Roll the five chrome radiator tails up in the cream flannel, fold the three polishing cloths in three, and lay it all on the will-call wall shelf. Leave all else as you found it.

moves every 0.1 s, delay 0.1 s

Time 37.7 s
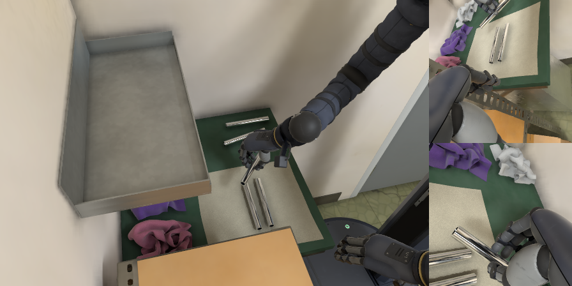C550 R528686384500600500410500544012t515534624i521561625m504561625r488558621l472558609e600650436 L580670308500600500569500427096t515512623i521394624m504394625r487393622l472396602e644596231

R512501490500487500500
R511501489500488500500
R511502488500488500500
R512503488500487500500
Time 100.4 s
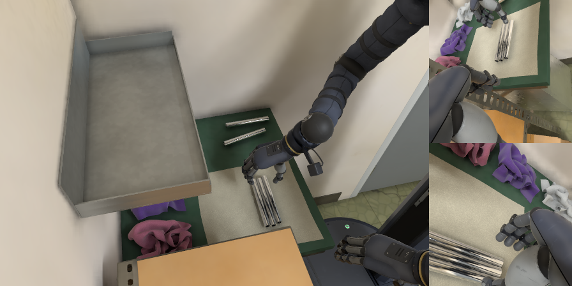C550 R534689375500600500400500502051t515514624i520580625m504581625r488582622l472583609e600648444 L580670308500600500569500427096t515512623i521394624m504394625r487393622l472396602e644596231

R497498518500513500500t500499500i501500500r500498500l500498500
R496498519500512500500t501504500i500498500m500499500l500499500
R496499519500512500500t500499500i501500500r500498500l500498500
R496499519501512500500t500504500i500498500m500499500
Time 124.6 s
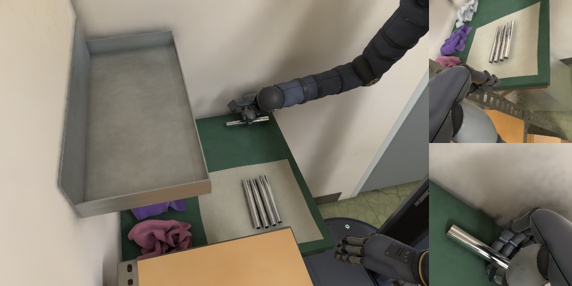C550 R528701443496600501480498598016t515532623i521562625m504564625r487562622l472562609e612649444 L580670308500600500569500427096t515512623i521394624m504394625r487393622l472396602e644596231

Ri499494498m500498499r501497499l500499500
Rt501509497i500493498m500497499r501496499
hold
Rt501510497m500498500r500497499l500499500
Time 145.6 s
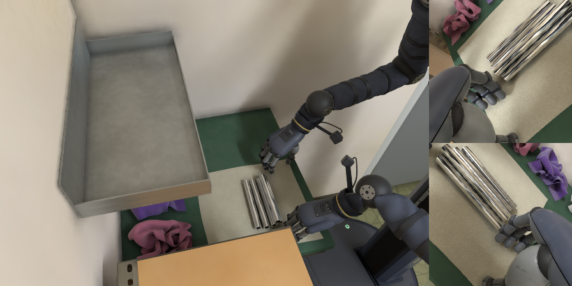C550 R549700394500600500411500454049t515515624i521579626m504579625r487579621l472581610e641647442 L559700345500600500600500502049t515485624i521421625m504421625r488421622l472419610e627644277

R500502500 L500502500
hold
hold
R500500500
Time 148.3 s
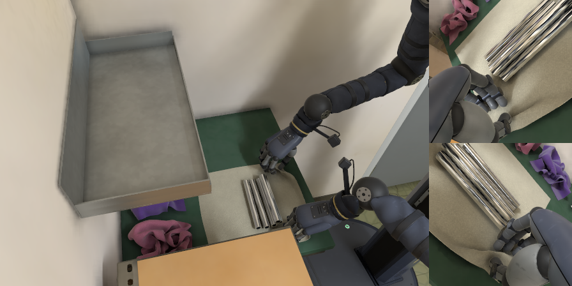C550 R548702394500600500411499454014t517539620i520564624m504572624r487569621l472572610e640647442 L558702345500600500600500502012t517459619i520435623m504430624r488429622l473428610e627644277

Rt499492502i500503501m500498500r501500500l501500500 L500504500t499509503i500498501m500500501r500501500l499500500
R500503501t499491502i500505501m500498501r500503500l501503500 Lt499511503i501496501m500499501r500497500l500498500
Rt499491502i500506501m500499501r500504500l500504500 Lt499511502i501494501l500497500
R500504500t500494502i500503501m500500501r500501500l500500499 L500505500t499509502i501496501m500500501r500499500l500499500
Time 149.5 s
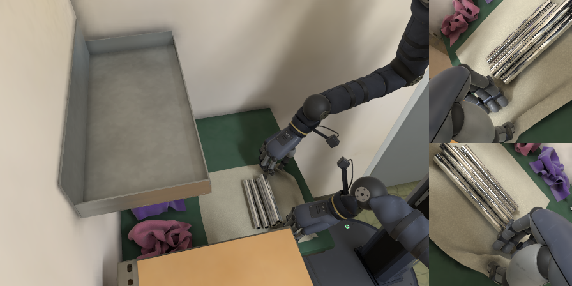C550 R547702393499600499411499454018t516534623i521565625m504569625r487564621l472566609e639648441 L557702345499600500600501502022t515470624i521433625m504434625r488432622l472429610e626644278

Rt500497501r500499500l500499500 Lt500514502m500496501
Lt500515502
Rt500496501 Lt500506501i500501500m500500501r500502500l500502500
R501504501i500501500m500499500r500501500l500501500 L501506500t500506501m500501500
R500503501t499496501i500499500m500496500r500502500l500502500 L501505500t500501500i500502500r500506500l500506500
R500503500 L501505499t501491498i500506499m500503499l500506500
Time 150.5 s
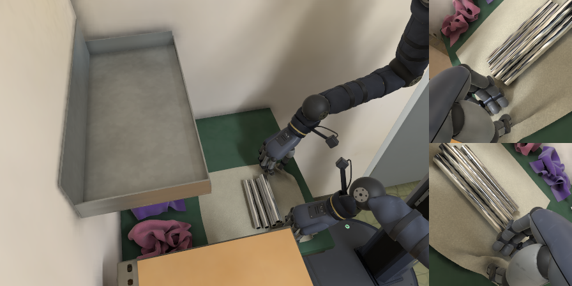C550 R547702393500600500411500454017t515532624i521563625m504565625r487563622l472565609e638648441 L556702345500600500600500502003t517456620i521439624m504438624r488438622l472436610e626644278

R498503500t503530487i500485495m500492497r500499500 Lt500495499i499508498m500502500r500503500l500503500
R498502500t503525487i500487495m500492497r500498500l500499500 L498502500t498517508i500498502m500498503r500501500l500501500
R498501500t502518491l500499500 L498502500t499515507m500499503r500502500l500502500
Rt502518491i499488496m500496499r500498500l500498500 L498502500i501498502m500500502
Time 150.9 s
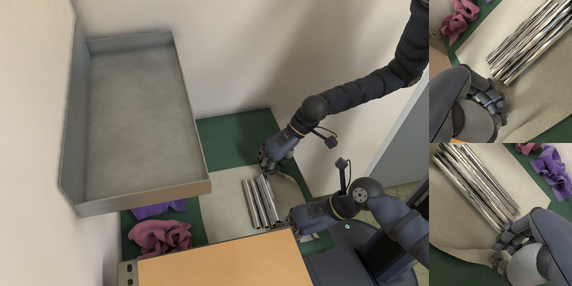C550 R546702393500600500411500454000t517546619i521558623m504559622r487561621l472563609e638648441 L556702345500600500600500502000t516452619i520443623m504442623r488441622l472439610e626644278

R498502499t502519491i499487496r500498500l500498500 L497503500t500503502i501500502m500502502r500503500l500503500
R497503499m501496499r500498500l500498500 Lm500501501
R497503499t503520490i499486495m501496499r500498500l500498500 L498504500t500499501i500502501m500503501r500505500l500506500
R497503499i499485494m500495499r500498500l501498500 L497505500t500497501i500503501m500504501r500505500l500506500
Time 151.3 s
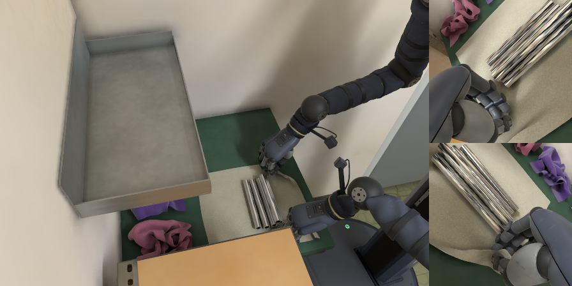C550 R546702392500600500411500454000t516546620i522558624m504558622r488558621l472560609e637648441 L555702345500600500600500502001t515461624i521445625m504445625r488443622l472441610e625644278

Rt503521489 Li500504500m500504500r500506500l500506500
R497503499l500498500 Lt501494500i500505500m500505500r500506500l500506499
Rr500499500 Lt501492499i500506499m500506500r500505500
Rt502521489m501496499r500499500 Lt501492499
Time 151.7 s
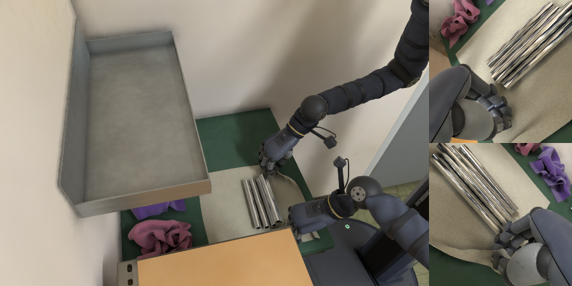C550 R545702393500600500411500454000t517547620i523557624m504556623r488556621l472558609e637649440 L555701345500600500600500502000t514461626i521449626m504450626r488451622l472450609e625644278

Ri497484494 Lt503483495i499507497m500504498
Rr500499500 L499501499t504469487i498513494m501507495
R498503499t503522488m500496498r500499500l500499500 L499502498t506457479i497520490m501511494
Ri499483494 Lt506464482i499519491m501510494
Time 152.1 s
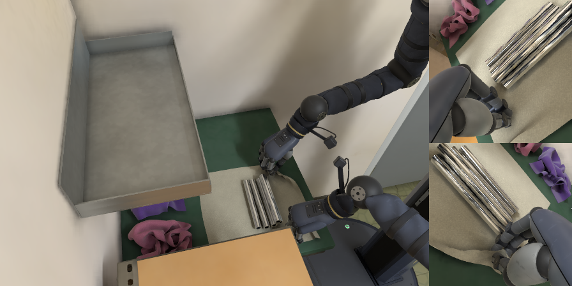C550 R545702392500600499411500454000t515547620i520557624m504555623r488555621l472557609e637649440 L555701345500600500600500502000t513458625i520450625m504452626r488453622l472451609e625644278

Rt504523488r500499500 L500499499t505477490i501513495m500504497r500497500l500496501
Rm500495498r500499500 L500496501t501495497i500501499m498500499r500494500l500495501
Rl501499500 L500493501t500510499i500492499m498493499r500489500l500490500
Rt505524487i501483493r500499500 L500492501t501506499i500494500m499493500r500493500l501495500
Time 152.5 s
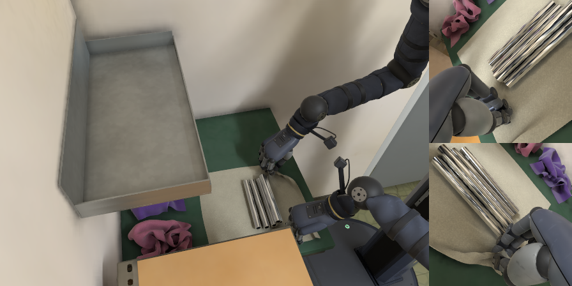C550 R545702392500600499411500454000t514546621i519557625m504555623r488554621l472556609e637649440 L555701344500600500600500502000t514456625i522450626m505450626r488450622l472448609e625644278

Rr500499500 L502494500499500499500t501510500i500489500m499491500r500492499l500492500
Rl500499500 L504496500499499499500t500504500i500495500r500497500l500496500
Rt504524487r500499500 L507498500500499500500t500509500i499491500m500491500r500491500l500491500
Rm501495498 L509499500500499500500t500505500i500495500m500494500r500495500
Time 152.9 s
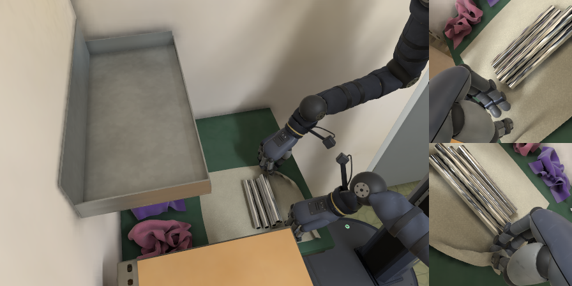C550 R545702392500600500411499454000t516547621i523556624m504555623r488553621l473555609e637649440 L556698345501600499600499503010t515466624i521440626m504442625r488441621l472439609e625643278

L509499500500499500500t500509500i500492500m500491500r500491500l501491500
Rt503524487 L509500499500499500500t500505500i500496500m500495500r500495500l500495500
L509501499500499500500t500508500i500493500m500493500r500492500l500492500
L508501500500499500500t500505500r500496500l500495500
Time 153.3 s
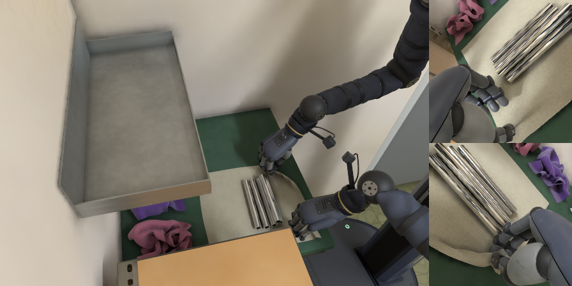C550 R545702393499600500411499454000t516547621i524556625m504555624r488553621l473555609e637649440 L561698345500600499600500505028t515474624i521432625m504432625r488431622l473429609e629644277

Ri496483493l500499500 L505503500500499500500t500505500i500495500m500495500r500495500l500495500
Rm500494497 L503506500r500498500
Rt504525487r500499500 L501508500
L499509500
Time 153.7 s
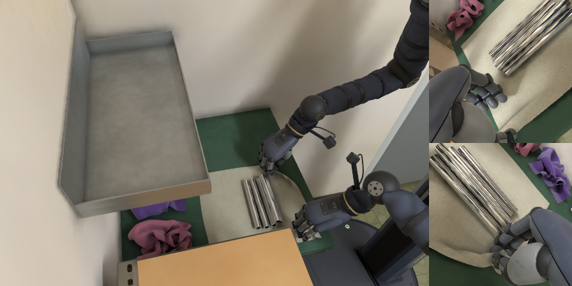C550 R545702392500600500411499454000t515547621i521556625m504555624r488553621l472554609e637649440 L563699345500600499600500506038t515479624i521427626m504426625r488426622l472424610e630645277

Rt505525486 L499508500
Ri499482492 L499506500e498499499
Rt505525486 L499504500
L499504499
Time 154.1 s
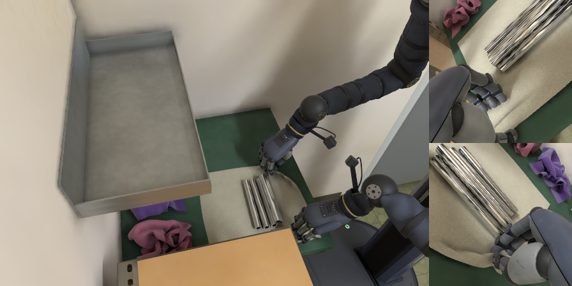C550 R545702392500600500411499454000t514547621i521556625m503555624r488552622l472554609e637649440 L563702345500600499600500506039t515480624i521427625m504426625r488426622l472424610e631645277

Rm501493497 L500504500i500498500
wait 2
Lt501500501i500497501m500500501
hold
Li501497501
hold
Lt501501500i501496500
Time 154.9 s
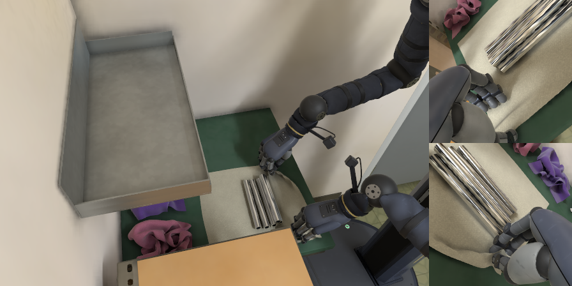C550 R545702392499600500411499454000t515547621i523556625m503555624r488552621l472554609e637649440 L563702345500600500600500506038t515480625i521427625m504426625r488426622l472424610e630645277

L500504499
L500503499
Lm501499500
Lt501501500
hold
Lt501501500i499499501
L500503500i499500501
hold
Lm499500500
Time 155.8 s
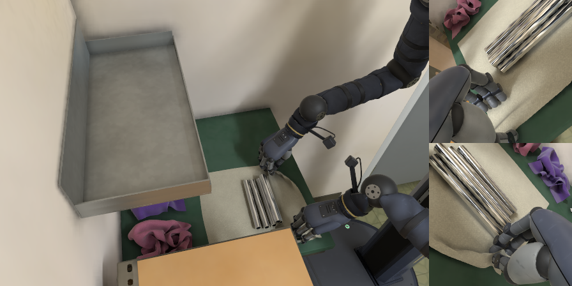C550 R545702392499600500411499454000t515547621i523556625m503555624r488552621l472554609e637649440 L563702345500600500600500506040t515481624i521425626m505426625r488426622l472424610e630645277

Lt499500500
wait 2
Lt500498500i500503500r500505500l500505500
Lt500493499i500505499m500502500r500506500l500507500
L500504499t501489498i500508498m500503499r500506500
Lt500500501i500502499m500501500r500497500l500497500
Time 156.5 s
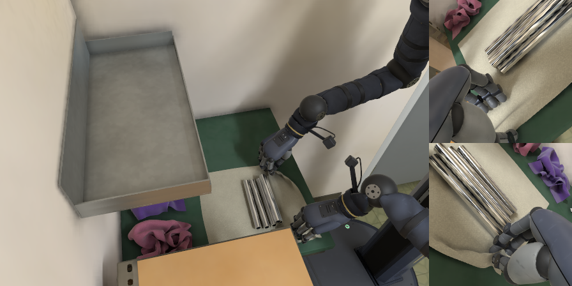C550 R545702392499600500411499454000t515547621i523555625m503555624r488552621l472554609e637649440 L563702345499600500600501506038t515479624i521426626m504426625r488430622l472428610e630645277

Lt500502501i500502500r500501500l500501500
L502504499t500498500i500504500m500501500r500502500l500502500
Lt500494498i500507499m500503499r500505500l500505500
Lt500496499i500506499m500503500
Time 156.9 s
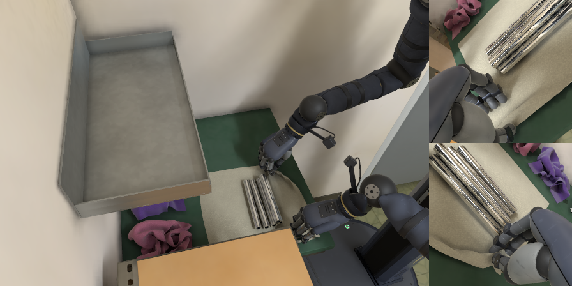C550 R545702392499600500411499454000t515547621i523555625m503555624r488552621l472554609e637649440 L562702345499600500600501506030t515473624i521428625m504428625r488431622l472430610e630645277

L501505499t500494499i500507499m500503500r500502500
hold
L502505499t500498500r500501500l500501500
Lt500501500m500501500r500502500l500502500
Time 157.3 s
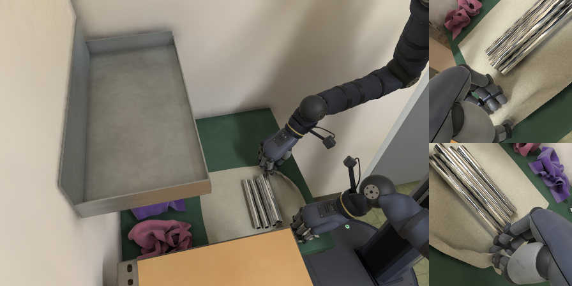C550 R545702392499600500411499454000t515547621i523555625m503555624r488552621l472554609e637649440 L562702345499600500600501506021t516467623i521430625m504431625r488435622l472432610e630645278

Lt500501500
L502506499m500501500l501502500
Lt500497499i500507499m500502500r500501500
L502505499t501491497i500510498m500503499
Lt502484495i500514497m500505499
L502505499t502483494i499515496m500505498
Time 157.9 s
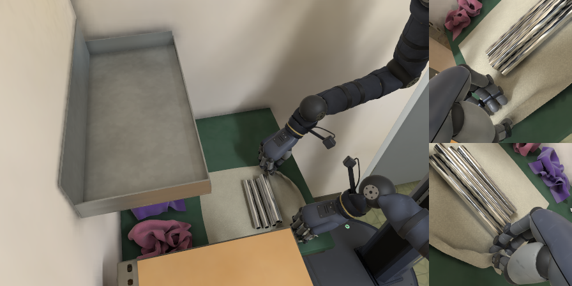C550 R545702392499600500411499454000t515547621i523555625m503555624r488552621l472554609e637649440 L561702345499600500600501506016t516464622i521432625m504434624r488437622l473435610e630645278

L502505499t502484493i499515495m500506498r500502500l500502500
Lt500492497i499512497r500503500l500503500
L502504499t501492497i500512497m500504500r500503500
L501504499r500502500l500502500
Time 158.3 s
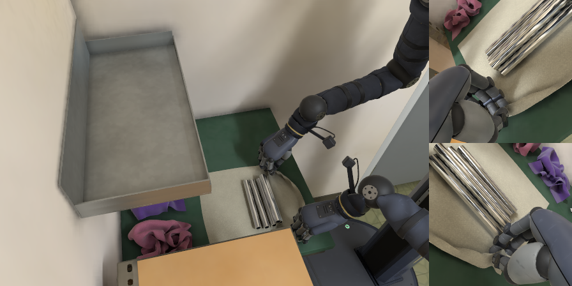C550 R545702392499600500411499454000t515547621i523555625m503555624r488552621l472554609e637649440 L561702345499600500600501506000t517451618i520439623m504440622r488439622l473437610e630645278

Lt501490496i500514496m501503500r500503500l500503500
Lt500491496r500503500
L501504499t501488494i499514495m500503499l500503500
L500504499t501488495i499514495m500503499r500502500
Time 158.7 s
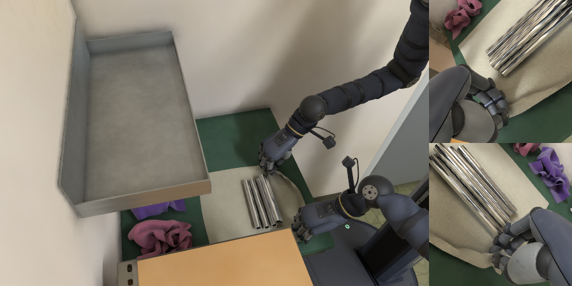C550 R545702392499600500411499454000t515547621i523555625m503555624r488552621l472554609e636649440 L561702345499600500600501506000t517452619i521440625m504443623r488443622l473441610e629645278

Lt501484492i499517494m500504499
L500503499t502483492m500504499l500501500
L499503499t502482491i499519493m500505499r500502500l500502500
hold
Lt502482490i499519492m500505498r500502500l500502500
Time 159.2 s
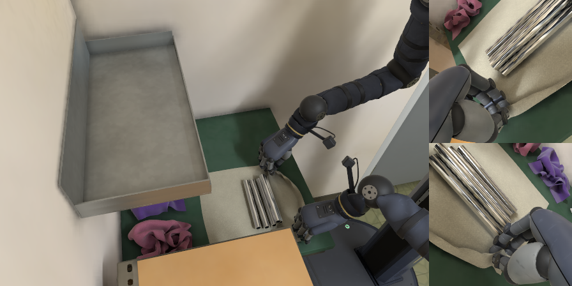C550 R545702392499600500411499454000t515547621i523555625m503555624r488552621l472554609e636649440 L561702345500600500600500506000t517451619i521440625m504445623r488445622l472443610e629645278

L499504499t502481490i499520492r500502500
hold
Ll500501500
Lm501504499r500501500
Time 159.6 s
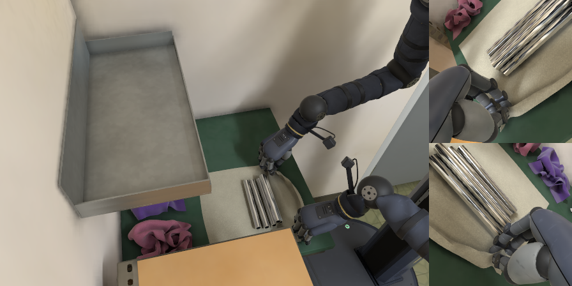C550 R545702392499600500411499454000t515547621i523555625m503555624r488552621l472554609e636649440 L561702344500600500600500506000t518450619i524442625m504447623r488447622l472445610e629645278

Lt501481490
hold
R501503499 L500503502m500505498l500501500
R501502499 L499502502t501481489i496520492r500501500
R501500500 L499499501
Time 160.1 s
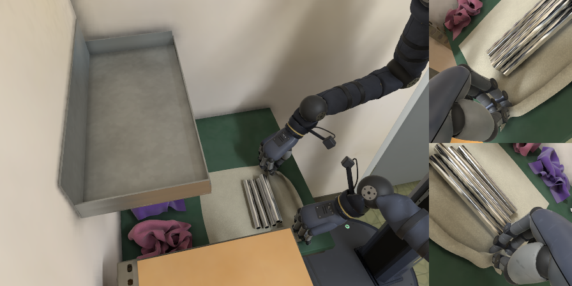C550 R545702392499600500411499454000t515547621i523555625m503555624r488552621l472554609e636649440 L561702344500600500600500506000t518450620i524442625m504447623r488448622l472446610e629645278

R500498500 L498497500t501480489l500501500
R500495500 L497494499m501504498r500501500
R499493501 L497491499i492517493l500501500
R499492501 L497490499m501505498r500501500l500501500
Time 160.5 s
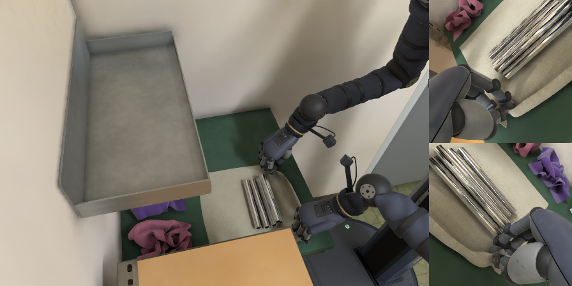C550 R545701392500600500411500454000t515548621i523555625m503555624r488552621l472554609e637649440 L560700344500600500600500506000t517446618i528445625m504448623r488449622l472447610e628644278

R498491500500500499500 L496490499
R497492500 L494491498500499499500t502483490i492518492r500501500l500501499
R495493500 L492492498m501506497
R494494500 L490492498501499500500
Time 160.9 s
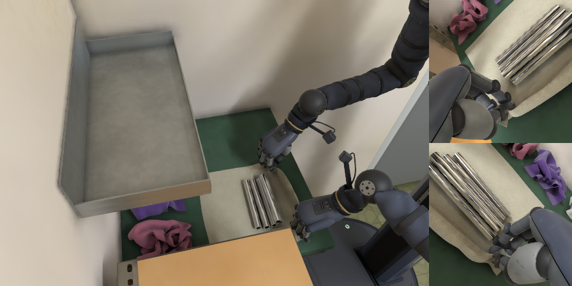C550 R544697392501600500411501454000t515548621i523555625m503555624r488552621l472554609e635649441 L557696344501600500600499506000t517446618i528445625m504448623r488450622l472448609e627644277

R493494500 L490493498t502483490
R493494499 L491493498500499500500
R493494499 L491494498
R493494499 L490494498500498500500
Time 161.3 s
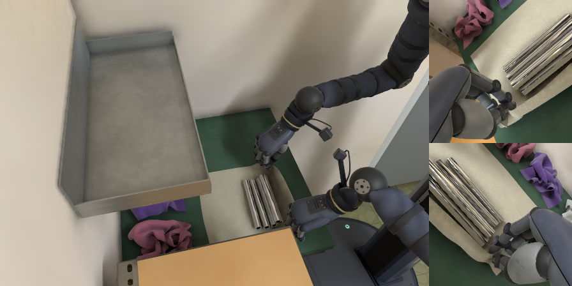C550 R541694392501600500411501454000t515548621i523555625m503555625r488552621l472554609e632649441 L553692343501600500600499508000t517446619i529446625m505448624r488450622l472448609e624643277

R493495499 L489495497
R492496499 L489496497500499500500e491496500
R492497499 L489498497500499500500e491496500
R492497499 L489498497500499500500
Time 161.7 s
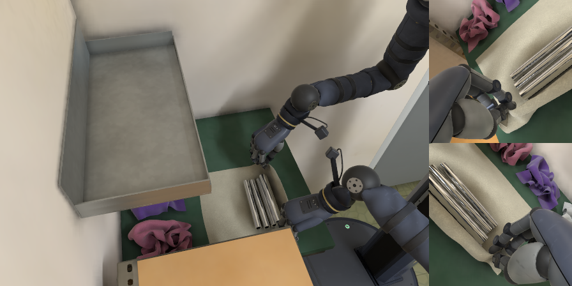C550 R537692392501600500411501454000t515548621i523555625m503555625r488552621l472554609e629650440 L548690342501600500600499510000t517446619i529446625m505448624r488450622l472448609e621642278

R492498499 L489498498500498500500
R493498499 L490498498
R494498499 L492499498
R495498499 L493499498
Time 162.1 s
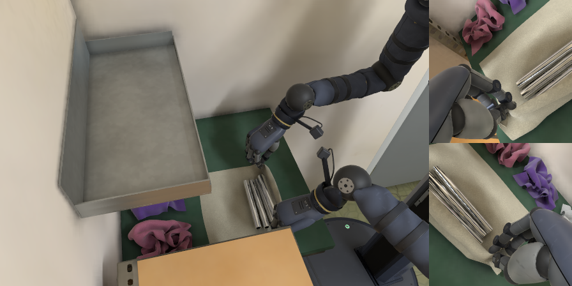C550 R534691391501600500411501454000t515548621i523555625m503555625r488552621l472554609e624651439 L543690340501600500599499512000t517446619i529446625m505448624r488450622l472448609e618641279

R496499499 L495499499500499501500
R497499499 L497499499
hold
hold
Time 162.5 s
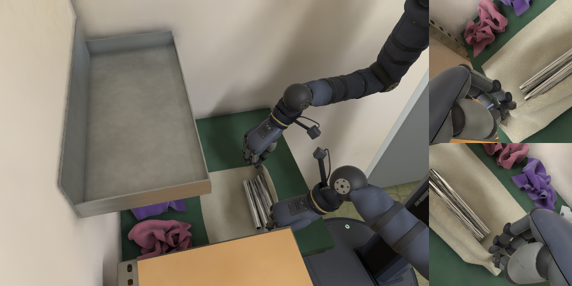C550 R532691391501600500411501454000t515548621i523555625m503555625r488552621l472554609e623651439 L542689340501600501599499513000t517446619i529446625m505448624r488450622l472448609e617641279

hold
hold
R499500500 L499501500
R498500500 L498500500
R497500500 L496500500
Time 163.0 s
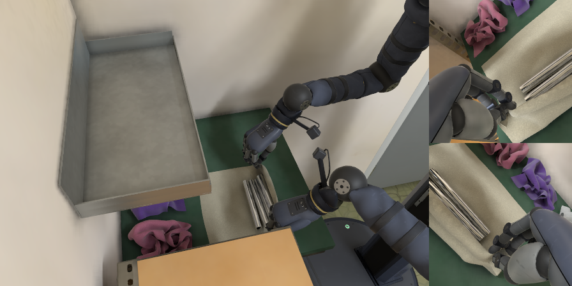C550 R532691391501600500411501454000t515548621i523555625m503555625r488552621l472554609e623651439 L541689340501600500599499513000t517446619i529446625m505448624r488450622l472448609e617641279

R496500500 L495500500499499500500
R494500500500499501500 L495500501
R494500499 L494499501
R494500499 L493500501
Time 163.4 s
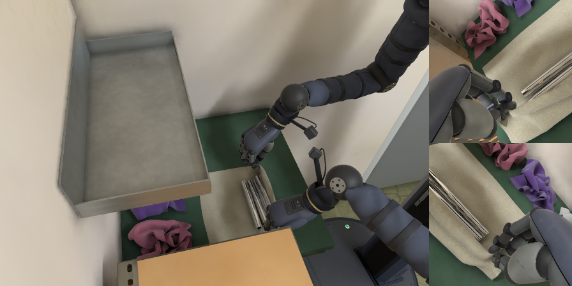C550 R530691391500600500412500453000t515548621i523555625m503555625r488552621l472554609e621651439 L539689340501600500599499513000t517446619i529446625m505448624r488450622l472448609e616641281

R493500499 L493500500500499500500
R493500499 L494500500
R494500499 L494500500
R494500499 L494501499500499501500
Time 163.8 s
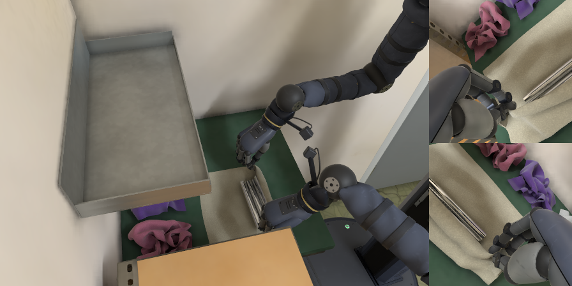C550 R527691390500600500412500453000t515548621i523555625m503555625r488552621l472554609e619651438 L536690340501600500599499514000t517446619i529446625m505448624r488450622l472448609e614640282

R494500500 L494501499
R494500500 L494501499
R493500499 L493501499
R494500499500499501500 L494501499500499500500
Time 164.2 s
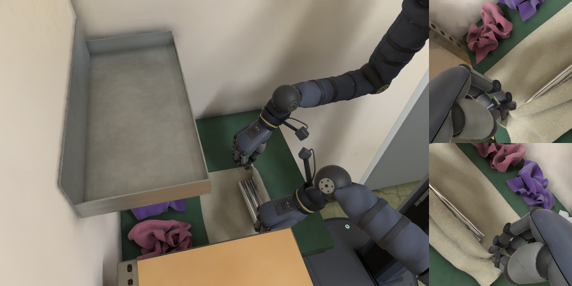C550 R524691390500600500412500453000t514548621i523555625m503555625r488552621l472554609e616651437 L534690340500600500599500515000t517446619i529446625m505448624r488450622l472448609e613640283

R495500499 L495501499
R497500500 L497501500
R498500500 L498500500
hold
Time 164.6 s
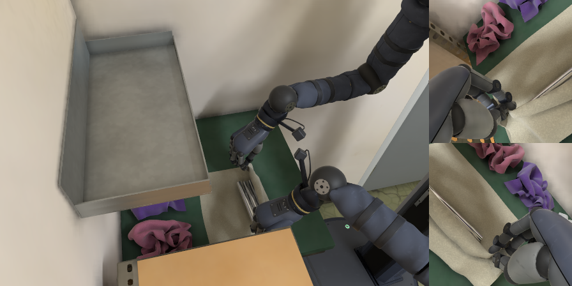C550 R522691389500600500412500453000t514548621i523555625m503555625r488552621l472554609e614651437 L532690340500600500599500516000t517446619i529446625m505448624r488450622l472448609e611640284

hold
hold
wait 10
R498500500501500498500 L498501500500500498500
R496501499502500496500 L497502500500500496500
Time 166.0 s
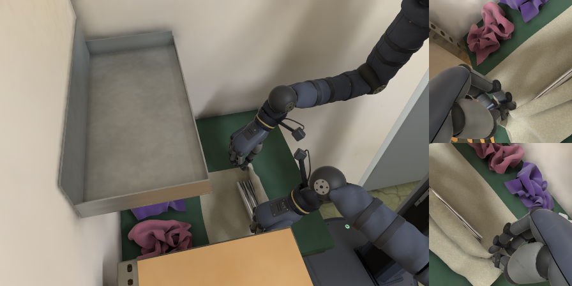C550 R522691389500600500412500453000t514548621i523555625m503555625r488552621l472554609e614651437 L532690340500600500599500516000t517446619i529446625m505448624r488450622l472448609e611640284

R495503499503500495500 L496503499501500494500
R495504499503500494500 L495504498501500493500
R494503498503500494500 L495504499501500493500e489494502
R494503498503500494500 L496504500502499494500
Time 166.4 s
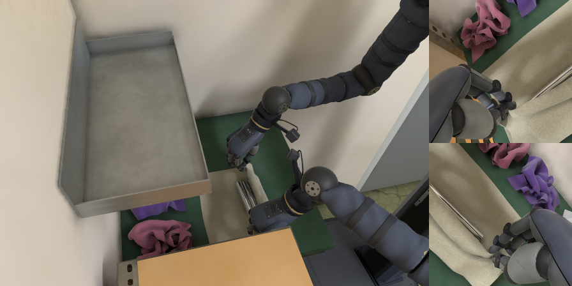C550 R521692389507600504412508453000t515548621i523555625m503556625r488552621l472554609e608651435 L530692339508600501598492516000t517446619i529446625m505448624r488450622l472448609e608638286

R496503499503500495500 L497503499501500495500
R497502499502500496500 L497502499501500496500i490516492m500506497
Rt503515492i497489495m501496497r500503500l500503500 L498501500501500497500t501493496i491512495m500502499r500497500l500497501
Rt501496500i498500499m501503499r500509500l500507500 L500500500500500499500t500511503i495500499m500494501r500490500l499492501
